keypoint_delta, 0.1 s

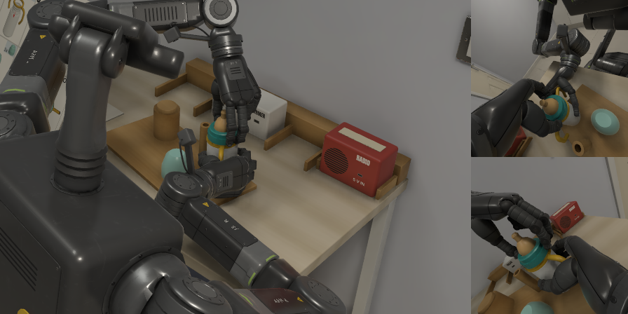R 40 881 1258, -12 31 94, 99 -1 13, 51, tips 15 12 124, 21 76 125, 4 78 125, -13 80 122, -27 75 109. L 42 820 1256, -1 100 0, -39 0 92, 51, tips 19 -14 124, 23 -81 125, 5 -78 125, -10 -43 56, -22 -42 51. Base. Camera 957, 4 57 82, 100 -7 0

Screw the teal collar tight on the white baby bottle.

R503500500514500501482500498t502532494i500489499m500491498r500496500l500500500 L500500501507501488488501512t493471494i499518498m501514497r500500500l500500500 B500500500
